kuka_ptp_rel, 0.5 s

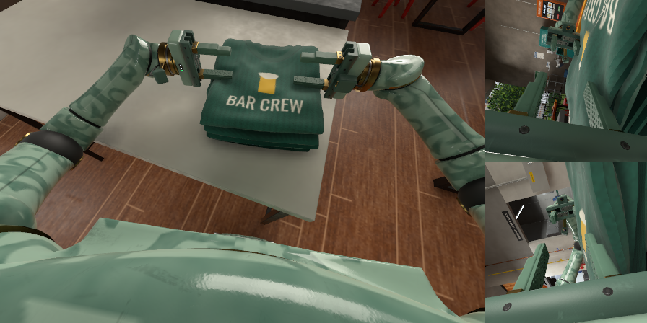R joints 65 41 -49 90 -56 64 -6, 580 -81 110, 3 100 -3, 1 -3 -100, 48. L joints 58 40 -39 91 154 -68 33, 577 100 110, 5 -100 -1, 1 1 -100, 49. Torso joints 166. Base. Head 8 66. Camera 209 8 372, 40 6 -91, 14 -99 0

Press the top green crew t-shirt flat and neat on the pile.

R: PTP_REL {A1 -0.11, A2 -0.01, A3 0.00, A4 -0.08, A5 0.01, A6 0.07, A7 -0.21}
R: GRIP(48.1)
L: PTP_REL {A1 -0.39, A2 -0.29, A3 0.57, A4 -0.03, A5 -0.40, A6 -0.35, A7 0.30}
L: GRIP(49.1)
